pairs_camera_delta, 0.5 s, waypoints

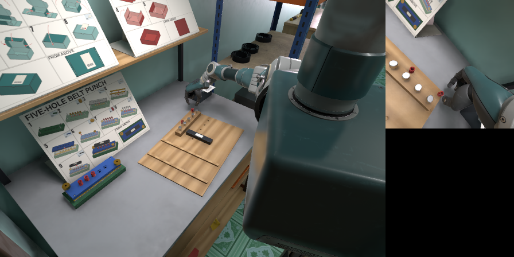R -1 -134 1181, -3 76 65, -95 -22 22, 13, tips 15 27 124, 15 67 126, 7 43 74, -10 40 66, -22 39 60. Base. Camera 736, 3 -75 -66

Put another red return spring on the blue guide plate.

position x=+0 y=+23 z=+17 grip=+1 thumb thumb_x=+0 thumb_y=+0 thumb_z=+1 index index_x=+0 index_y=+0 index_z=+0 middle middle_x=+0 middle_y=+0 middle_z=+0 ring ring_x=+0 ring_y=+0 ring_z=-1 little little_x=+0 little_y=+0 little_z=+0 | base forward=+0 left=+0 turn_left=+0.0
